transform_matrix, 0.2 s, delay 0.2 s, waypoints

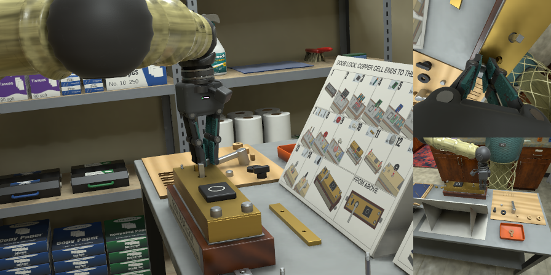R 639 -85 103, 0 0 -100, -97 -26 0, 13. Camera 509 -1206 381, 12 97 -21, 99 -14 -8
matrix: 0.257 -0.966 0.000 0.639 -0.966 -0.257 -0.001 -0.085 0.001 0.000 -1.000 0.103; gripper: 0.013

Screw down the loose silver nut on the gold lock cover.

matrix: 0.300 -0.954 0.000 0.639 -0.954 -0.300 -0.001 -0.084 0.001 0.001 -1.000 0.104; gripper: 0.019
